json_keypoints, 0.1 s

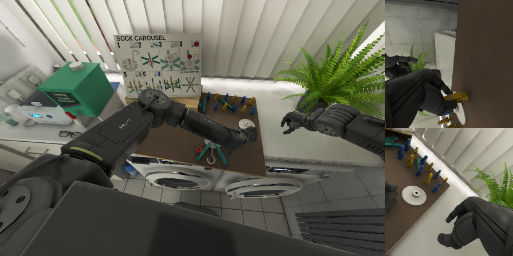R 522 -301 123, 0 0 -100, 100 9 0, 15, tips 12 20 104, 13 58 105, 5 37 63, -8 34 55, -18 33 50. L 517 -165 48, 75 3 -67, -7 100 -3, 0, tips 12 -31 104, 13 -50 105, 5 -38 54, -8 -36 48, -18 -35 43. Base. Head 13 54. Camera 124 14 574, 57 13 -81, 22 -98 0
{"right": {"points": [522.2, -300.7, 243.1, 504.8, -302.3, 123.1, 539.4, -299.1, 123.1], "thumb": [12.3, 20.0, 104.5], "index": [12.5, 58.1, 105.2], "middle": [5.4, 36.7, 62.6], "ring": [-8.4, 33.9, 55.1], "little": [-18.0, 32.9, 49.8]}, "left": {"points": [427.2, -169.2, 127.5, 515.9, -155.4, 47.2, 517.3, -175.5, 47.9], "thumb": [11.8, -30.8, 104.1], "index": [13.2, -49.5, 105.1], "middle": [5.4, -37.5, 54.0], "ring": [-8.1, -35.6, 48.2], "little": [-18.0, -34.7, 43.4]}, "base": [0.0, 0.0, 0.000], "head": [0.221, 0.949]}

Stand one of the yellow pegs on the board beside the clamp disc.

{"right": {"points": [522.5, -301.0, 243.0, 505.0, -302.5, 123.0, 539.7, -299.3, 123.0], "thumb": [12.3, 20.2, 104.5], "index": [12.2, 58.8, 105.3], "middle": [5.3, 37.2, 61.9], "little": [-17.8, 32.9, 49.5]}, "left": {"points": [427.6, -169.1, 126.3, 516.0, -154.3, 45.7, 517.6, -176.4, 46.5], "thumb": [12.8, -28.8, 104.1], "index": [13.6, -50.2, 105.1], "middle": [5.4, -37.5, 55.1], "ring": [-8.2, -35.6, 49.3], "little": [-17.8, -33.5, 43.9]}, "base": [0.0, 0.1, 0.000]}
